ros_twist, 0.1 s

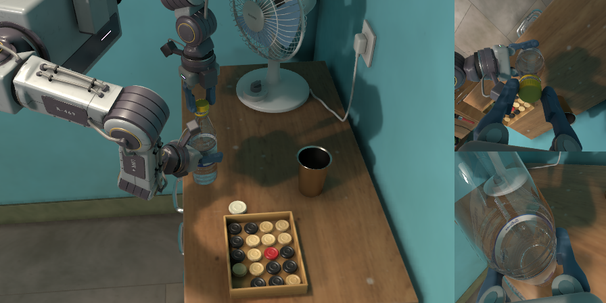R 308 38 83, 35 83 -42, 92 -39 0, 60. L 307 33 227, 0 0 -100, 61 80 0, 30. Base. Camera 648 -805 896, -24 70 -67, 95 31 -2

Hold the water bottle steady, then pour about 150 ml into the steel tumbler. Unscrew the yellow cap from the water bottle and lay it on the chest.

right_twist: {linear: {x: 0.000, y: 0.000, z: 0.000}, angular: {x: 0.00, y: 0.00, z: 0.00}}
right_gripper: {position: 0.055}
left_twist: {linear: {x: 0.000, y: 0.000, z: 0.000}, angular: {x: -0.02, y: 0.00, z: -0.02}}
left_gripper: {position: 0.020}
cmd_vel: {linear: {x: 0.000, y: 0.000}, angular: {z: 0.00}}
